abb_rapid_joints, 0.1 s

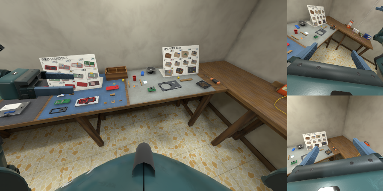R joints 34 70 39 125 -124 98 5, 359 -502 590, 93 -32 -16, -26 -92 30, 110. L joints 16 39 30 130 -76 91 -9, 368 243 389, 45 -83 -32, -84 -52 16, 110. Torso joints 438. Base. Head 0 43. Camera 111 1 569, 73 0 -68, 0 -100 0
T_ROB_R: MoveAbsJ [34.4,69.5,39.0,124.9,-124.1,97.8,4.9], vmax, fine, tool0;
T_ROB_R: g_MoveTo 110.0;
T_ROB_L: MoveAbsJ [16.3,38.7,30.2,129.9,-75.8,90.5,-9.4], vmax, fine, tool0;
T_ROB_L: g_MoveTo 110.0;
Set_torso [438.3];
Set_base [0.0,0.0,0.0];
Set_head [0.1,43.0];

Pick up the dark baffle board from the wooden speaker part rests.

T_ROB_R: MoveAbsJ [34.4,69.5,39.1,124.8,-124.1,97.8,4.8], vmax, fine, tool0;
T_ROB_L: MoveAbsJ [16.4,38.8,30.1,129.9,-75.9,90.5,-9.3], vmax, fine, tool0;
Set_base [24.7,-27.7,0.7];
